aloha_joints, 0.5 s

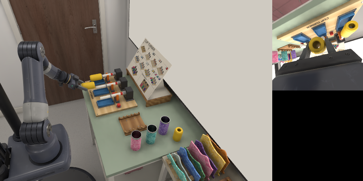R joints -75 43 94 -66 54 -52, 344 412 118, 76 -4 -65, 9 99 5, 49. Torso joints 538. Base. Camera 255 -669 977, 31 70 -65, 93 -37 5
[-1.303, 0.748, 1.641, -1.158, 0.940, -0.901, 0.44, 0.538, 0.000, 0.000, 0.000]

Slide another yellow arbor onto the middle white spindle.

[-1.343, 0.856, 1.632, -1.243, 0.909, -0.848, 0.35, 0.538, 0.000, 0.000, 0.000]
